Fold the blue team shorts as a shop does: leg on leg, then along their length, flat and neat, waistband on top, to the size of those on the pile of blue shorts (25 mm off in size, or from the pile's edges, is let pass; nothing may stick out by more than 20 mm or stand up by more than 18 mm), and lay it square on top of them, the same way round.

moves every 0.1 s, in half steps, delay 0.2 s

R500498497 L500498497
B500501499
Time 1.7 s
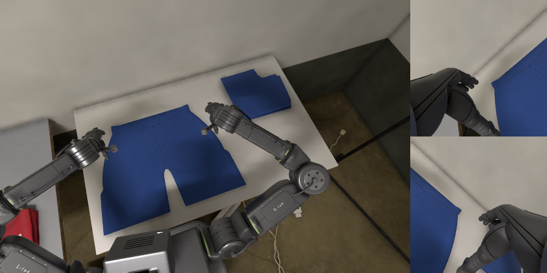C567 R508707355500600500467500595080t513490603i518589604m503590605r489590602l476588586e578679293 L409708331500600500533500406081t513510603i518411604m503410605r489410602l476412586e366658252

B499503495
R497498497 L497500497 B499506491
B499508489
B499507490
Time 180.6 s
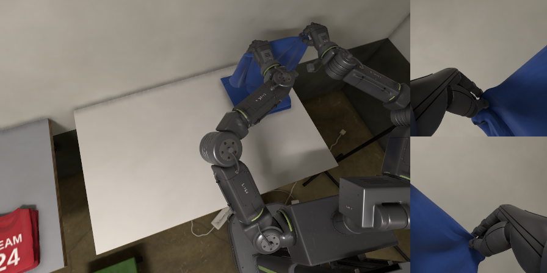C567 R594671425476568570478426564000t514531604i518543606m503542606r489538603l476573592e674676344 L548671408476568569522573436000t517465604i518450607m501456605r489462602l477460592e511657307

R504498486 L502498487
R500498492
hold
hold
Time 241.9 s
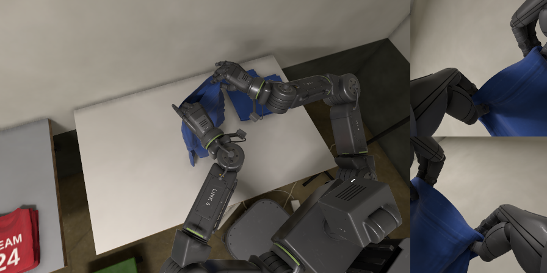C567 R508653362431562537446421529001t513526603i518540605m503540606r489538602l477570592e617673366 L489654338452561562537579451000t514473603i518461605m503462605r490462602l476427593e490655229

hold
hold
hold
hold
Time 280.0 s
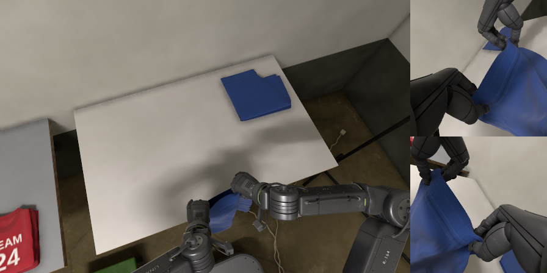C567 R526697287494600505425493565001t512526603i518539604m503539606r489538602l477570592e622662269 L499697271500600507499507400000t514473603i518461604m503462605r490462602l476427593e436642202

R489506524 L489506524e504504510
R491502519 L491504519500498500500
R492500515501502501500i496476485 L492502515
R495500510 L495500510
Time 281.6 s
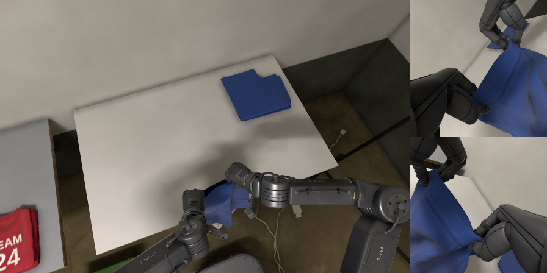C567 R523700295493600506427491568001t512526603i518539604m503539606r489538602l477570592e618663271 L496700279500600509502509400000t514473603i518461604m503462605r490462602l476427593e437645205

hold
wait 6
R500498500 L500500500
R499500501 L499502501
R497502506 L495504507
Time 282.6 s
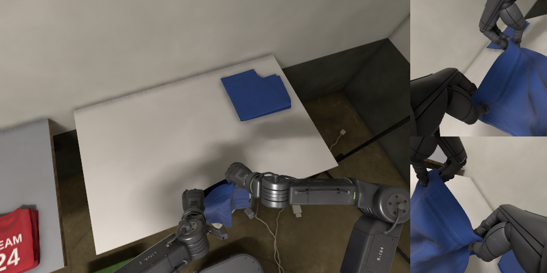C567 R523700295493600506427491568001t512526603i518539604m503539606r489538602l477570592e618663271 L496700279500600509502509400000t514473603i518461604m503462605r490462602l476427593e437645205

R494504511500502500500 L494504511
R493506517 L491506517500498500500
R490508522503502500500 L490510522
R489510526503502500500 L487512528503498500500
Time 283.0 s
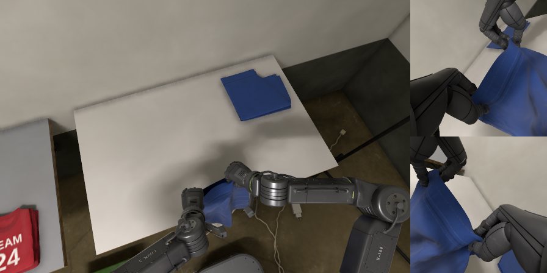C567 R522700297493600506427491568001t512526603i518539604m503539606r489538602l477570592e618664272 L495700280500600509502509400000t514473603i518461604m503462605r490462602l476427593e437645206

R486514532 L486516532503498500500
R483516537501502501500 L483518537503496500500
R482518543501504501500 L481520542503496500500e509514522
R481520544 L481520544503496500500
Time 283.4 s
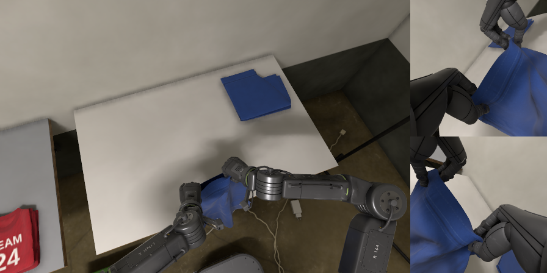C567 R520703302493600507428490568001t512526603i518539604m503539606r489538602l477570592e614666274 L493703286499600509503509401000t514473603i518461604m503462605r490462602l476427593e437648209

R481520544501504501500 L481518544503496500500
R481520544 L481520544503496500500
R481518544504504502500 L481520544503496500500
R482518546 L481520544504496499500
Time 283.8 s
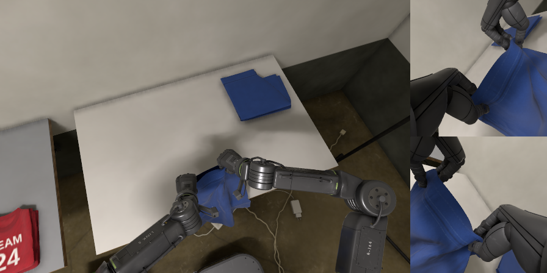C567 R517706310493599507429490570001t512526603i518539604m503539606r489538602l477570592e611667276 L489706293499599510506510401000t514473603i518461604m503462605r490462602l476427593e438650212

R482518546504504502500e473508509 L481518544
R482516546504502504500 L481518544506498500500
R481516544504502504500 L481518544507498502500e513518523
R482518543504502504500 L481520544507498502500e514516522
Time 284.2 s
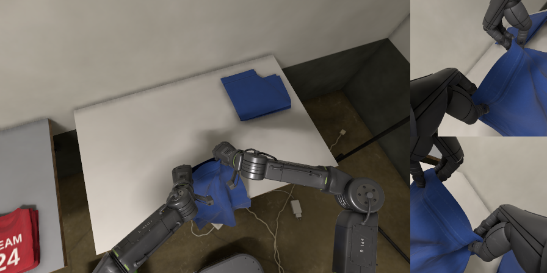C567 R513710319492599509431488571001t512526603i518539604m503539606r489538602l477570592e606670277 L486710302499599512508512401000t514473603i518461604m503462605r490462602l476427593e440654216

R482518543506502503500 L481518544506498500500
R482518543507502505500 L481520544507498499500
R482516546507502505500 L481518544508498500500
R482516546507502505500 L482518543510498502500
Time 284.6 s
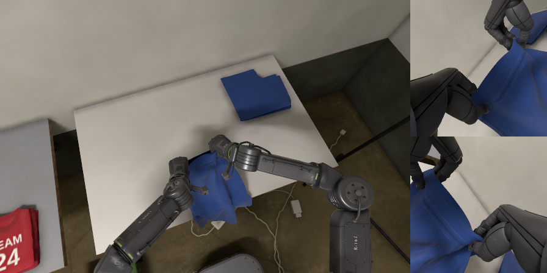C567 R510714327490599511432485571001t512526603i518539604m503539606r489538602l477570592e601672279 L482714311499599515509515402000t514473603i518461604m503462605r490462602l476427593e442657220

R482516546507502507500 L482516543510498502500
R482516543507502507500 L482518543508498500500
R482516543507502507500 L481516544508498500500
R482516543508502506500 L481518544510498502500
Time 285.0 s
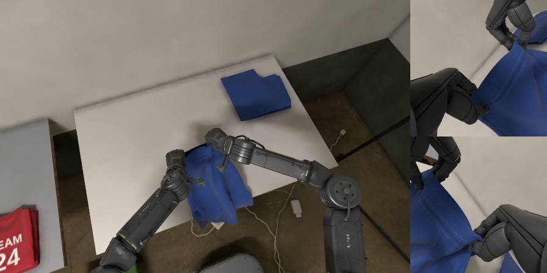C567 R506717336487598514433481571001t512526603i518539604m503539606r489538602l477570592e596676280 L479718319498598520510520403000t514473603i518461604m503462605r490462602l476427593e444662224

R482516543508502506500e462516502 L481518542510498502500
R482516540507502505500 L484516539510498502500
R485512537507502505500 L484512536508498500500
R487510531 L487510531e522520518
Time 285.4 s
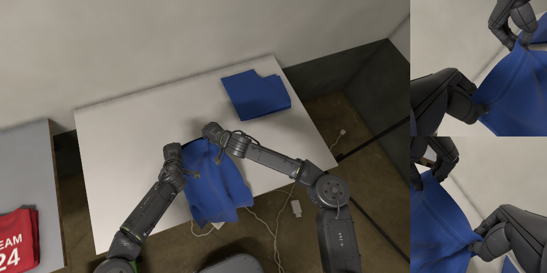C567 R502721344483597518434475571001t512526603i518539604m503539606r489538602l477570592e590679281 L475721328497597525511525404000t514473603i518461604m503462605r490462602l476427593e446667228

R490508525504502504500 L490508525506500500500e520516517
R493506519504502504500 L491508519506500500500
R495504515 L494506514
R495502510504500502500 L495504510
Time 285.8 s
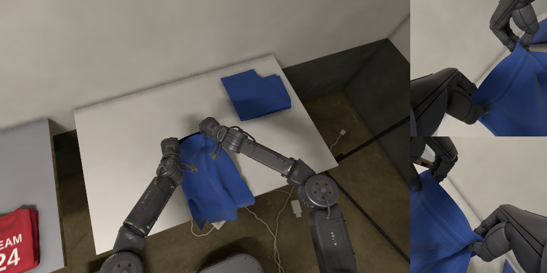C567 R500723351481596521436472571001t512526603i518539604m503539606r489538602l477570592e584682281 L472724335497596528511528405000t514473603i518461604m503462605r490462602l476427593e450671231

R497502506 L497500506503498500500
hold
hold
hold
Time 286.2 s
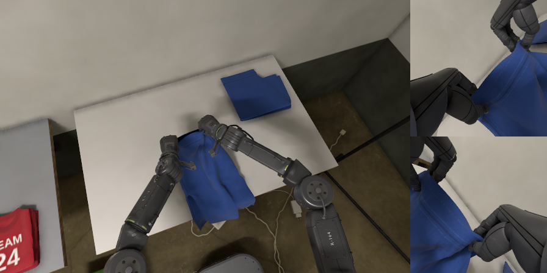C567 R499724354480595523436469571001t512526603i518539604m503539606r489538602l477570592e582684281 L471725337497595530512530405000t514473603i518461604m503462605r490462602l476428593e451673232

hold
hold
hold
hold
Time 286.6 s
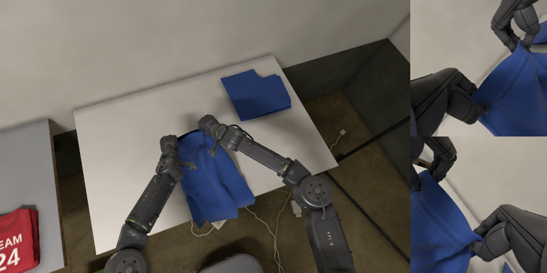C567 R499724354480595523436469571001t512526603i518539604m503539606r489538602l477570592e581684281 L471725337497595531512531406000t514473603i518461604m503462605r490462602l476428593e451673232

hold
hold
hold
hold
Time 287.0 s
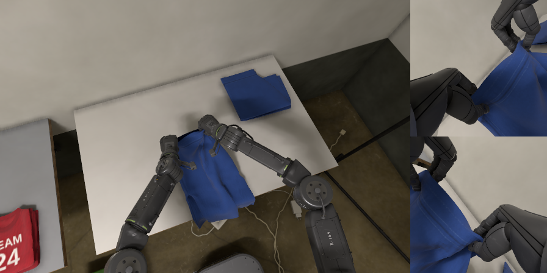C567 R499724354480595523436469571001t512526603i518539604m503539606r489538602l477570592e581684281 L471725338497595531512531406000t514473603i518461604m503462605r490462602l476428593e451673232

hold
hold
hold
hold
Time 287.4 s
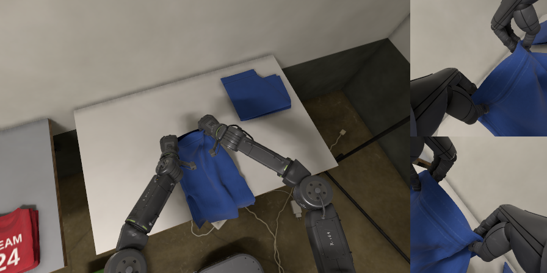C567 R499724354480595523436469571001t512526603i518539604m503539606r489538602l477570592e581684281 L471725338497595531512531406000t514473603i518461604m503462605r490462602l476427593e451673232

hold
hold
hold
hold
hold
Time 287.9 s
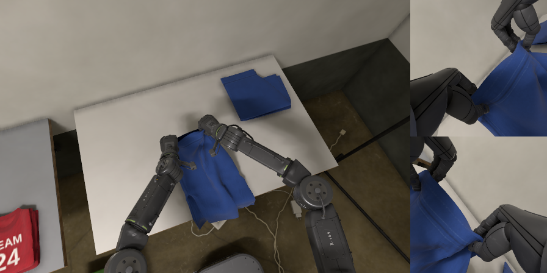C567 R499724354480595523436469571001t512526603i518539604m503539606r489538602l477570592e581684281 L471725338497595531512531406000t514473603i518461604m503462605r490462602l476428593e451673232

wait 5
R503498494 L502498496
L503498494 B501501500
R505498493 L505498493 B502502500
R503498492 L503498492 B503502499
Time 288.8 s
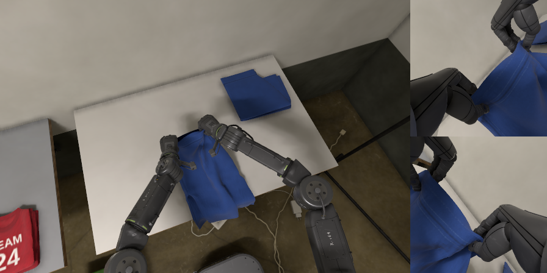C567 R499725354480595523436469571001t512526603i518539604m503539606r489538602l477570592e582684281 L471725337497595531512531406000t514473603i518461604m503462605r490462602l476427593e451673232

R505498490 L505500490 B504503499
R509496489 L509498489 B504503499
R511496488 L511498488 B505504499
R512496486 L512496486 B505504499
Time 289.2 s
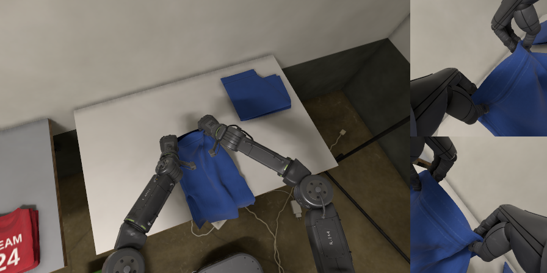C567 R499725354480595523436469571001t512526603i518539604m503539606r489538602l477570592e582684282 L471725338497595531512531406000t514473603i518461604m503462605r490462602l476427593e449672233

R512498486 L512498486 B506505498
R512498486500498500500 L511498485 B507506498
R513498485 L514498482500498500500 B508506498
R512498484 L514500482 B508506498
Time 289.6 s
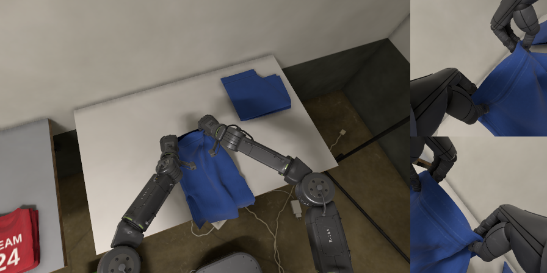C567 R499724354480595523437469571001t512526603i518539604m503539606r489538602l477570592e583683283 L471725338497595531512531406000t514473603i518461604m503462605r490462602l476427593e447672234

R516498482 L516500482 B508507498
R518498481 L518498481 B509508498
R517498480 L518498478 B509508498
R517498480500498500500 L518500478e501492499 B510508497
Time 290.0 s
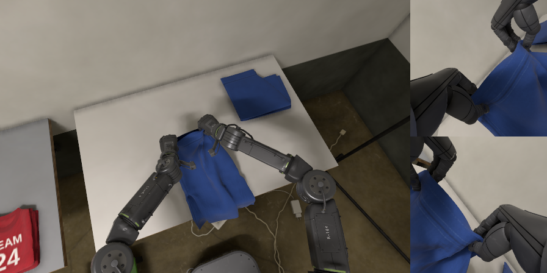C567 R498724354480595523436469571001t512526603i518539604m503539606r489538602l477570592e584683285 L471725338496595531512531406000t514473603i518461604m503462605r490462602l476427593e442671236

R518498478 L520500477500498500500 B510508497
R521498478e524494497 L521498476 B511508497
R522498477500498500500 L521496476 B511509497
R521496476 L521498476 B512510497
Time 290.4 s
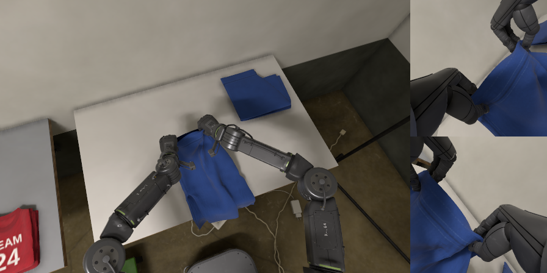C567 R498724354480595524437469571001t512526603i518539604m503539606r489538602l477570592e585683287 L471725338497595531511531406000t514473603i518461604m503462605r490462602l476427593e437670239

R521498476 L521498476500498500500 B512510497
R521498476 L523500474 B513510497
R524500476500498500500 L525498474 B513510497
R525498474 L525498474499498501500 B513510497
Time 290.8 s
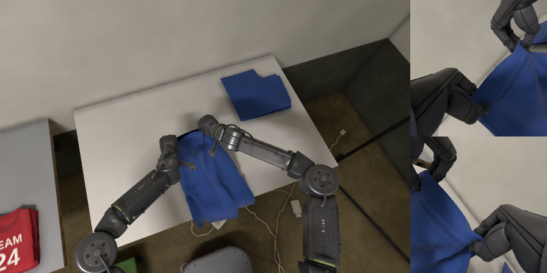C567 R498724354480595524437469571001t512526603i518539604m503539606r489538602l477570592e587682289 L471725338497595531511531406000t514473603i518461604m503462605r490462602l476428593e430668244

R524498473 L524498473 B513511497
R524498473500498500500 L526498472500498500500 B513511496
R523498474 L523498471e507490502 B513511496
R523498474 L526498472e507492502 B513511497
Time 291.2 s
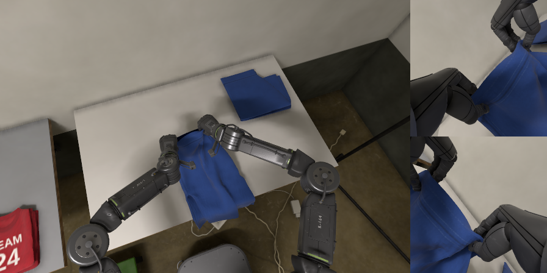C567 R498724354480595524437469571001t512526603i518539604m503539606r489538602l477570592e587682291 L471725338496595530511531405000t514473603i518461604m503462605r490462602l476428593e426668247

R525498474499498499500 L526498472500498500500e508494503 B513511497
R525498474 L526500472e506500503 B514511497
R524498473500498500500 L524498473e510496505 B514511496
R524498476500498500500 L525500474499498499500 B513511496
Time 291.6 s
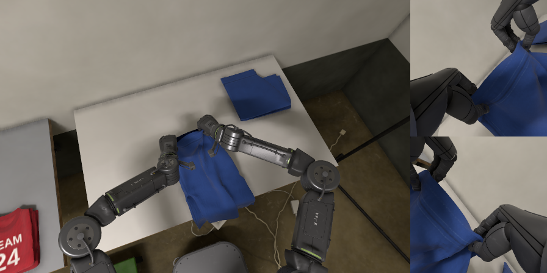C567 R498724354480595524437469571001t512526603i518539604m503539606r489538602l477570592e588682292 L471725338496595531511531406000t514473603i518461604m503462605r490462602l476428593e422666252

R523498474 L526498472 B513510497
R524496473 L526498472500498500500 B513510497
R523498474499498501500 L524498473 B513511497
R522500477 L523498474 B513511496
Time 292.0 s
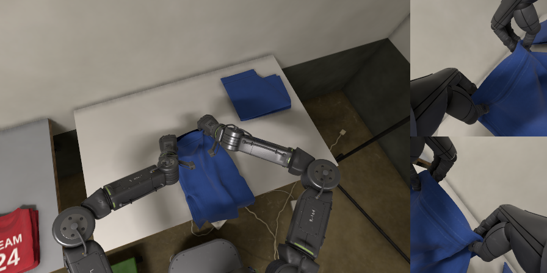C567 R498724354480595524437469571001t512526603i518539604m503539606r489538602l477570592e588682293 L471725338497595530512531405000t514473603i518461604m503462605r490462602l476428593e417666258

R521498476500498500500 L521498473500498500500 B513510497
R521498476 L523498474 B512510497
R521498476500498500500 L524498476 B512510497
R521498476e518490487 L523498474500498500500 B512509497
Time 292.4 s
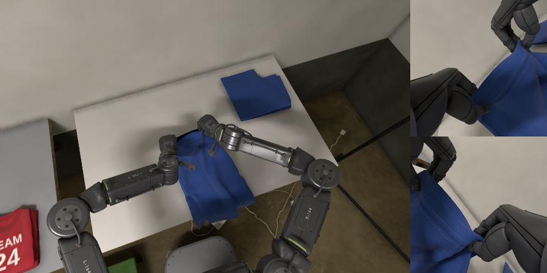C567 R498724354479595523437469571001t512526603i518539604m503539606r489538602l477570592e588683293 L470725338496595531512531406000t514473603i518461604m503462605r490462602l476428593e412665265

R520498477e518492487 L520498477 B511509497
R519498480500498500500 L520500477 B511509497
R518496478 L518498478 B510509497
R517498480 L518498478e515494505 B510508498
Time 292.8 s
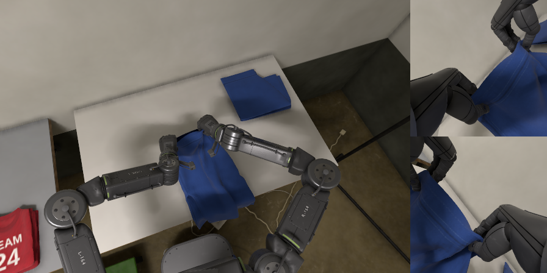C567 R498725354479595523437469571001t512526603i518539604m503539606r489538602l477570592e588682293 L470725338496595530512531406000t514473603i518461604m503462605r490462602l476427593e410665269

R515498481 L517498480500498500500 B509507498
R515498481 L515498481 B509507498
R515498484499498499500 L515500481 B508507498
R512498484 L514498482 B508506498
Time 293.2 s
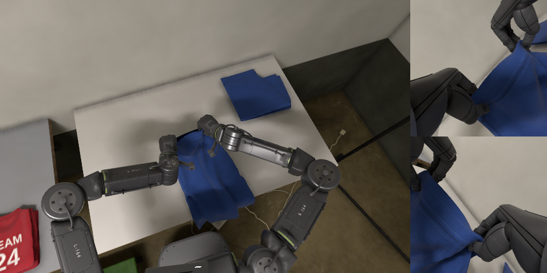C567 R498724354479595524437469571001t512526603i518539604m503539606r489538602l477570592e588682292 L470725338496595531511531406000t514473603i518461604m503462605r490462602l476427593e409664273

R511498485 L512498484 B507506498
R512498486 L511498485 B507505498
R511498488 L509498486500498500500 B506505498
R508498488 L509498486 B505504499
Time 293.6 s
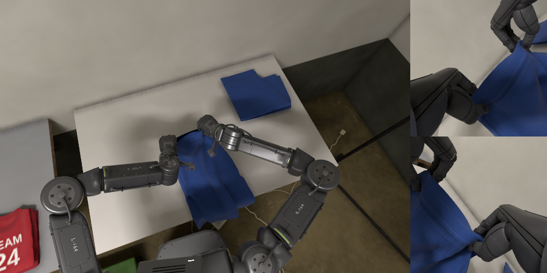C567 R498725354480595523437469571001t512526603i518539604m503539606r489538602l477570592e588682292 L470725338496595530511531405000t514473603i518461604m503462605r490462602l476428593e407664278

R506498489 L508498488 B504504499
R506496489 L506498489 B504503499
R505496490 L506498492 B504503499
R503498494500498500500 L505498493
